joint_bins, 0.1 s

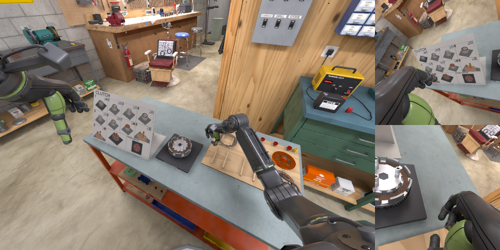R joints 29 24 -10 87 37 -77 2, 561 -247 89, -8 16 -98, 98 18 -5, 15, tips 17 26 107, 17 68 107, 6 43 74, -10 40 66, -21 39 60. L joints 103 53 -66 122 81 -101 65, 424 193 426, 0 0 -100, -100 0 0, 96, tips 15 12 123, 21 -106 124, 4 -106 125, -13 -107 122, -28 -104 102. Torso joints 461. Base. Camera 105 -18 657, 72 -16 -67, -22 -97 0

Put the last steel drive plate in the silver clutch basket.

124 129 132 130 121 130 139 39 128 128 128 128 128 128 128 128 128 128 128 128 128 128 128 128 128 128 128 128 128 128 255 128 128 128 128 128 128 128 128 128 128 128 128 128 128 128 128 128 128 128
